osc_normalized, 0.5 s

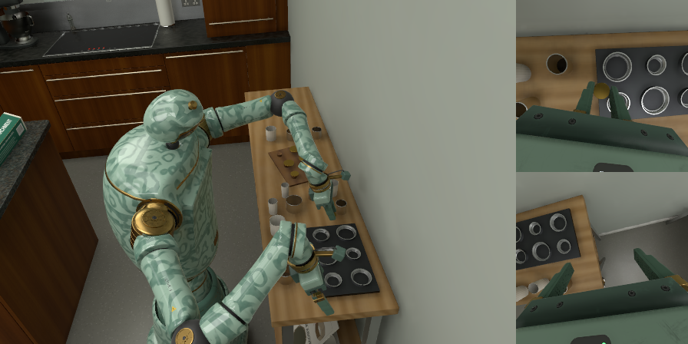R 502 -297 184, 38 7 -92, 18 -98 0, 110. L 546 85 79, 34 -2 -94, -10 -100 -1, 28. Base. Camera 453 -898 1028, -12 78 -62, 99 10 -6

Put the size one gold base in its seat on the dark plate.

[0.000, 0.000, 0.000, 0.000, 0.000, 0.000, -1.00, 0.314, -0.621, -0.054, -0.005, -0.010, -0.089, 1.00, 0.000, 0.000, 0.000]
